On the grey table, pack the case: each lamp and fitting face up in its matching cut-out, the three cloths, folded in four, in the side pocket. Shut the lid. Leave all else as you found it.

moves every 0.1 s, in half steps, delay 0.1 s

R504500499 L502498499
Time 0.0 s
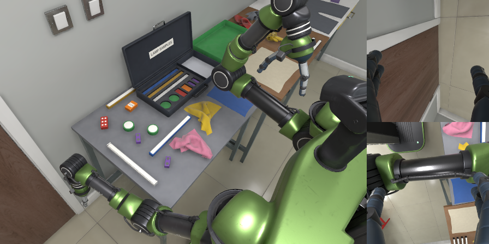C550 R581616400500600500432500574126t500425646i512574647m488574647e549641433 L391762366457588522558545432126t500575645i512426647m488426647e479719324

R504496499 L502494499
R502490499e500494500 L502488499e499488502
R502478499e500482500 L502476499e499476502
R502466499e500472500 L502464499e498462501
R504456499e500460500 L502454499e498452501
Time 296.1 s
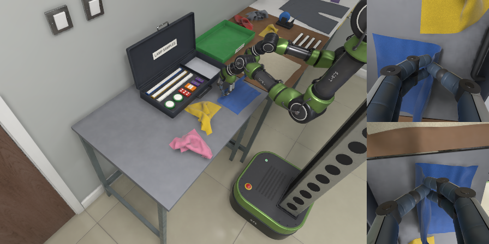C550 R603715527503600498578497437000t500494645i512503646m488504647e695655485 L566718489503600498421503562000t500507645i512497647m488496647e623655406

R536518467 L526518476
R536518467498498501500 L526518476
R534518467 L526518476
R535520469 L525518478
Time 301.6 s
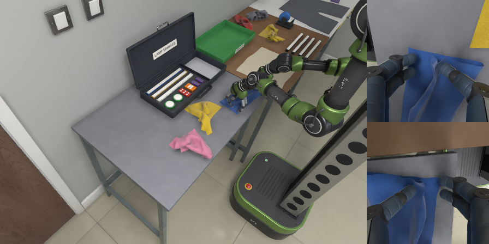C550 R620730511501600499578499438034t500474645i512525646m488525646e714653480 L579730477501600499422501562034t500526646i512475647m488476647e631655391

R490494509514500519500 L490494509516500518500
R487494512516500520500 L486494510516500520500
R485494513514500521500 L483494513516500520500
R485496513511500516500 L483496513511500516500
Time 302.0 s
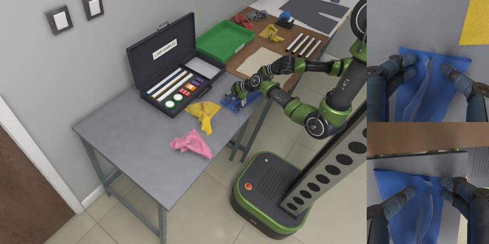C550 R617729514490599508578513438034t500474645i512525646m488525646e718653479 L577729479490599508422487562034t500526646i512475647m488475647e632654388

R483498513 L483498513507500508500
R483498513 L483498513
R481500514 L483498513
R483500513 L483498513
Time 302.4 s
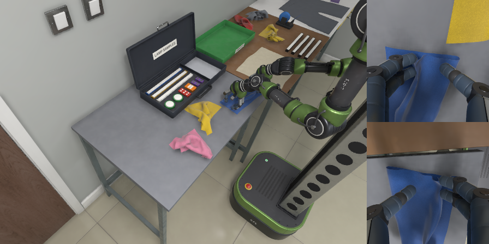C550 R614729516486599510577517439034t500474645i512525646m488525646e716653480 L573729482486598511423483561034t500526646i512475647m488475647e631655390

R485500513 L483498513
R484498511 L484498511
R486498510 L486500510
R488498510 L488500508
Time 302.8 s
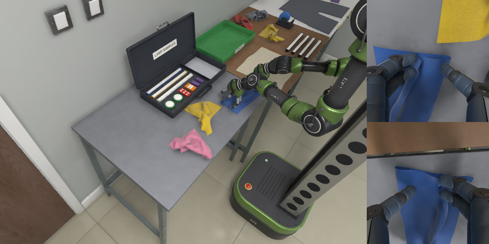C550 R611729518486599510577517439034t500474645i512525646m488525646e713654480 L571729484486599511423483561034t500526646i512475647m488475647e630655393

R492498507 L492498507
L497498503
hold
hold
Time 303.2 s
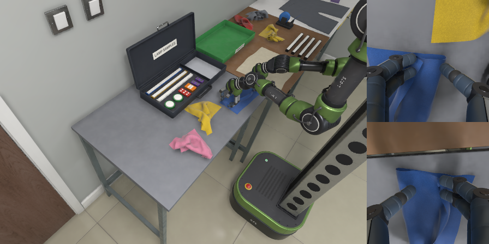C550 R610729519486599510577517439034t500474645i512525646m488525646e711654480 L569729485486598511423483561034t500526646i512475647m488475647e630655394

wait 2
R502502499 L500502500
R502504499502500501500 L502504499
R503504497 L503504497
R507504494 L508502491
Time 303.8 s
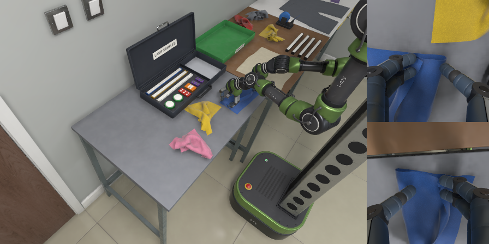C550 R610729519486598511577518439034t500474645i512525646m488525646e712654480 L569729485486598511423483561034t500526646i512475647m488475647e629655394

R510502491 L511500488
R512500490 L515500487
R511498488 L515500487
R511498488 L515500487
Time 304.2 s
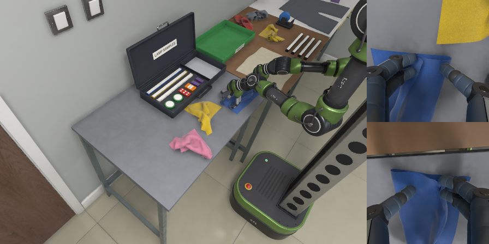C550 R612730518486598511577518439034t500474645i512525646m488525646e713654480 L571730483486598511423483561034t500526646i512475647m488475647e631655392

R511500488 L514500485
R513500488 L514498485
R514500490 L515498487
R512498490 L513498488
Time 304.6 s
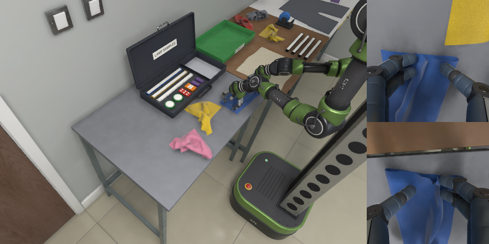C550 R614730516486598511577518439034t500474645i512525646m488525646e716653480 L574730481486598511423483561034t500526646i512475647m488475647e632655390

R512498490 L513500488
R510500491 L511500488
L508500493
hold
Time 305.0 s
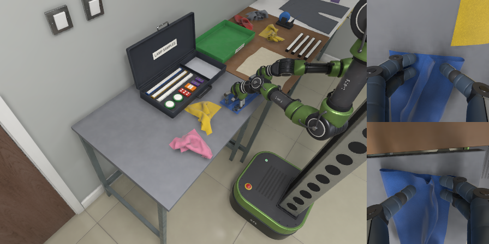C550 R615730515486598511577518439034t500474645i512525646m488525646e717653480 L576730479486598511423483561034t500526646i512475647m488475647e633654387

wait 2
R498494501 L501496502
R496490501 L500492506
R492486502499500498500 L498488513
R488486503 L496486516
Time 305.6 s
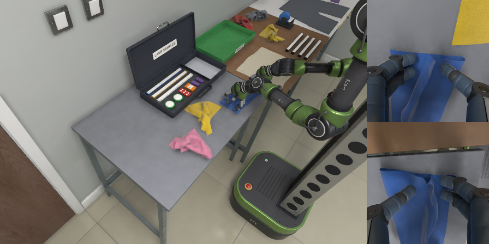C550 R615729515486598511577518439034t500474645i512525646m488525646e717653480 L576729480486598511423483561034t500526646i512475647m488475647e632654388

R487488506 L494490516
R486492508 L492494515
R486498510 L491498513
R486502510 L489500512
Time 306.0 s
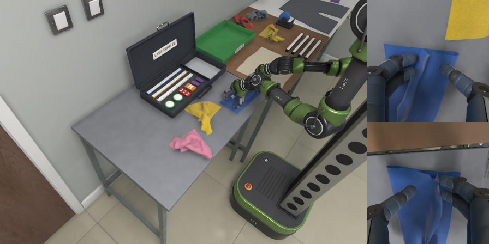C550 R612727516487599511577517439034t500474645i512525646m488525646e714654480 L574728483486598511423483561034t500526646i512475647m488475647e631655391

R486504510 L488502510
R486504510 L488504510
R486504510 L490504509
R488506510 L490504509
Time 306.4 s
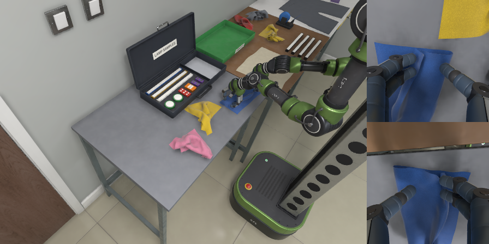C550 R610728518487599511577517439034t500474645i512525646m488525646e711654481 L572728485486599511423483561034t500526646i512475647m488475647e630655393

R493508506 L495506504
R497508503 L498508501
R500508500 L499508498
R502506499 L500506500
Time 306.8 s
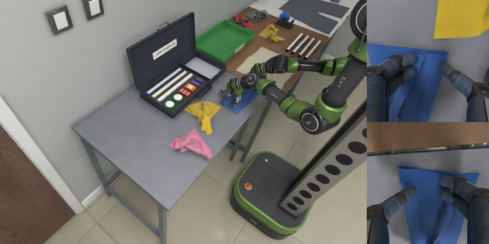C550 R608730519487599511577517439034t500474645i512525646m488525646e709654481 L571730486486599511423483561034t500526646i512475647m488475647e629655395

R502504499 L502504499
L502502499
hold
hold
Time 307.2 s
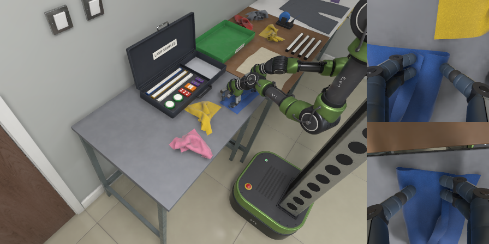C550 R608730519487599511577517439034t500474645i512525646m488525646e709654481 L571730486486599511423483561034t500526646i512475646m488476647e629655395

Lm500499500
R501500498
L503500497
R505500494i500500501 L505500494
R507500494 L508500491m500499500
R510500491 L511500488
R512500490i500502501 L513500488
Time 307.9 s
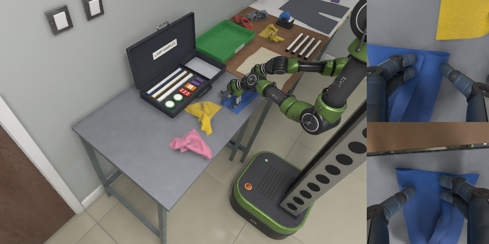C550 R609730519487599511577517439033t500474645i512523647m488525646e710654481 L572730485486599511423483561034t500526646i512475646m488475646e630655394

R512500490 L515500487
R512500490 L513498488
R512500490i500503500 L513500488m500498501
R512500490 L511500488
